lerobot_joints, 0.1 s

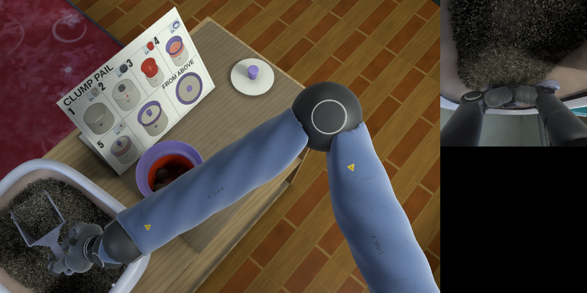R joints 115 18 -116 109 -41 -17 55, 838 152 119, 54 39 -75, -57 82 3, 0, tips 0 -2 164, 15 -24 119, -15 32 179. Torso joints 531. Base. Camera 444 -28 1173, 30 -26 -92, -65 -76 0
{"j1.pos": 115.4, "j2.pos": 18.0, "j3.pos": -115.7, "j4.pos": 108.6, "j5.pos": -41.0, "j6.pos": -16.6, "j7.pos": 55.0, "grip.pos": 0, "thumb_x.pos": 0.0, "thumb_y.pos": -1.5, "thumb_z.pos": 163.8, "index_x.pos": 15.2, "index_y.pos": -23.9, "index_z.pos": 118.5, "middle_x.pos": -15.2, "middle_y.pos": 32.4, "middle_z.pos": 178.8, "t1.pos": 530.7, "forward.pos": 0.0, "left.pos": 0.0, "turn_left.pos": 0.0}

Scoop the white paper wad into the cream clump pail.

{"j1.pos": 115.4, "j2.pos": 19.7, "j3.pos": -115.8, "j4.pos": 109.2, "j5.pos": -38.2, "j6.pos": -16.4, "j7.pos": 49.4, "grip.pos": 0, "thumb_x.pos": 0.0, "thumb_y.pos": 2.8, "thumb_z.pos": 162.0, "index_x.pos": 15.2, "index_y.pos": -19.9, "index_z.pos": 120.5, "middle_x.pos": -15.2, "middle_y.pos": 17.5, "middle_z.pos": 174.4, "t1.pos": 530.8, "forward.pos": 0.0, "left.pos": -0.1, "turn_left.pos": 0.0}
